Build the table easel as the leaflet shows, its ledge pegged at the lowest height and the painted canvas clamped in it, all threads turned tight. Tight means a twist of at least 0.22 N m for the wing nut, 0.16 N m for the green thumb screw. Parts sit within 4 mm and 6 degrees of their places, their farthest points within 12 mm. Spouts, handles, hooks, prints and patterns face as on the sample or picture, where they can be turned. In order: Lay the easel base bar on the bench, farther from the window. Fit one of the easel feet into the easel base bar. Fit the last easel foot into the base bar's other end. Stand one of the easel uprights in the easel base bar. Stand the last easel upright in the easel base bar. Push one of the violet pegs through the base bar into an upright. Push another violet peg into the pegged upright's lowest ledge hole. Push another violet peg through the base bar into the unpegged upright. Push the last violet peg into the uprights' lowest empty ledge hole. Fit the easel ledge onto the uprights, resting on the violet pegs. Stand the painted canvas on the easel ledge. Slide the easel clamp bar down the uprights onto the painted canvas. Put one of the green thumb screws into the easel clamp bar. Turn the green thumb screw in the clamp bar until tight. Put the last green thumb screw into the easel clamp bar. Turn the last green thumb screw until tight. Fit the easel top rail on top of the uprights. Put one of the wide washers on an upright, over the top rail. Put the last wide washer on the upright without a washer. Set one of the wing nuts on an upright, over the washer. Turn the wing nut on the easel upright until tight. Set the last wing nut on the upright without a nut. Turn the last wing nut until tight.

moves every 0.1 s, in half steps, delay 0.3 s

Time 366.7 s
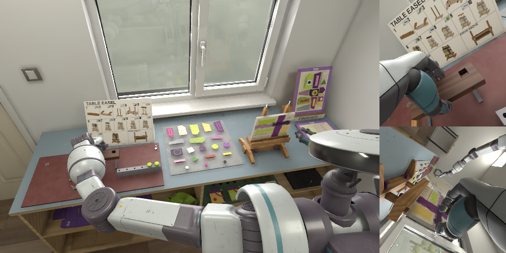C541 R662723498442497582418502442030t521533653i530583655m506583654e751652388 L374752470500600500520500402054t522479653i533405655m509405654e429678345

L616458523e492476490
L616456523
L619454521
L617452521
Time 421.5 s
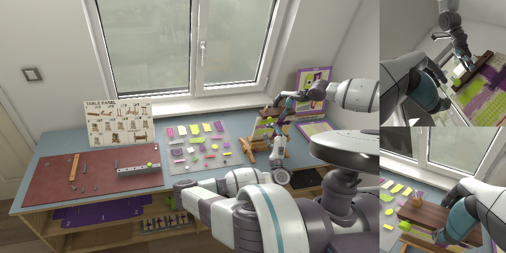C541 R624698512466594492477500597054t522515653i530588655m506589654e729621413 L601704473474516595476595478038t522471653i534413655m509412654e496729394

L388514499467496493500e410460455
L387512503467496493500e409454455
L389512505469496492500e411446453
L388512507469498492500e412438452
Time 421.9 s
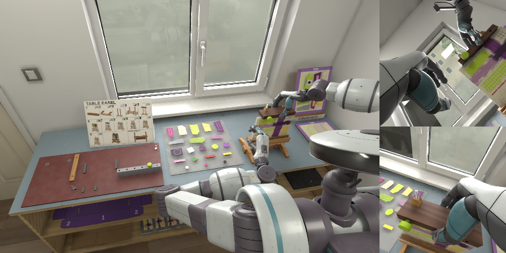C541 R624698512466594492477500597054t522515653i530588655m506589654e729621413 L575710470473544586482585451038t522471653i534413655m509412654e472723381

L388512509469498492500e413430448
L387510511471498492500e417426445
L387510511471498492500e422422442
L388514509471498492500e425420439
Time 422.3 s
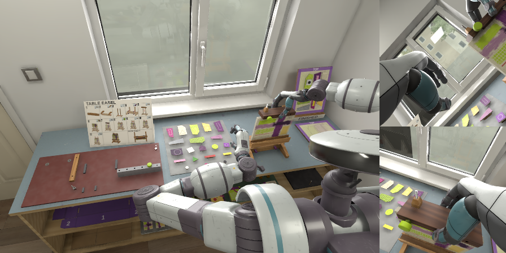C541 R624698512466594492477500597054t522515653i530588655m506589654e729621413 L552714471475563573488573433038t522471653i534413655m509412654e454711371

L388514509473500491500e433418434
L388516509473500491500e439418434
L388518507473500491500e447420434
L389518505475500491500e455424436
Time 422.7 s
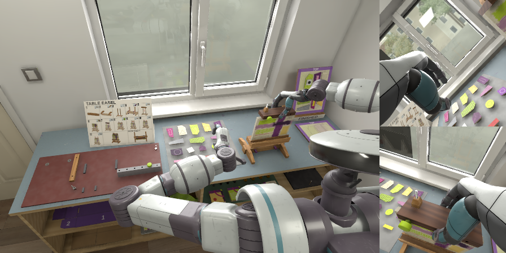C541 R624698512466594492477500597054t522515653i530588655m506589654e729621412 L529717473479578559492559420038t522471653i534413655m509412654e438694358

L387520503475500491500
L388522501475500491500
L388524499475502491500
L389528495477502492500
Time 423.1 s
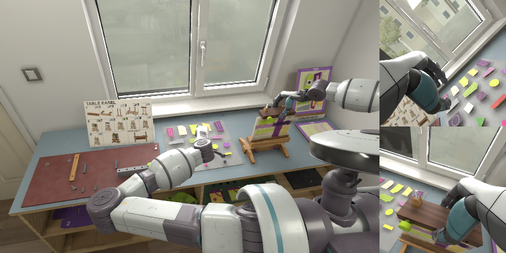C541 R624698512466594492477500597054t522515653i530588655m506589654e729621413 L506722473484588544495544410038t522471653i534413655m509412654e429679345

L390530493477502492500
L391532490477500492500
L392534486477502492500
L395536482479502492500
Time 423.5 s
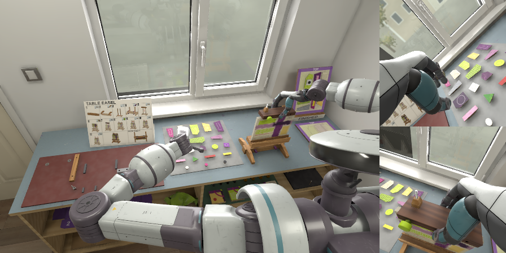C541 R624698512466594492477500597054t522515653i530588655m506589654e729621413 L483728472490595529496528404038t522471653i534413655m509412654e425668334

L396538478479502492500
L399542475479502492500
L404546472481502493500
L416554473485502494500
